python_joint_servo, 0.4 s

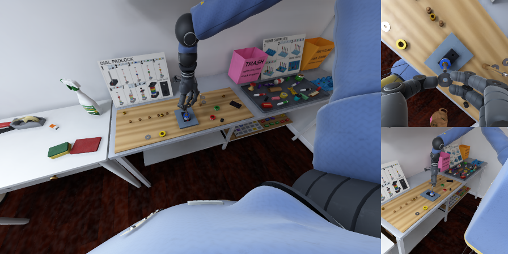R joints 123 29 -125 120 -60 16 -140, 654 -120 143, -1 1 -100, 72 -70 -2, 21, tips 0 -23 159, 15 20 160, -15 20 160. Torso joints 630. Base. Camera 129 -21 638, 60 -13 -79, -21 -98 0
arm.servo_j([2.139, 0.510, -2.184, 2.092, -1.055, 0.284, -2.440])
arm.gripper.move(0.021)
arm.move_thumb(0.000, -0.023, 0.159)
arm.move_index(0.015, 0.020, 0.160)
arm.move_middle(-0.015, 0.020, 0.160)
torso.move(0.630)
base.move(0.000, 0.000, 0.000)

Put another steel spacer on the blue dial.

arm.servo_j([2.106, 0.486, -2.186, 2.065, -1.045, 0.264, -2.441])
arm.gripper.move(0.006)
arm.move_thumb(0.000, -0.020, 0.157)
arm.move_index(0.015, 0.018, 0.159)
arm.move_middle(-0.015, 0.018, 0.159)
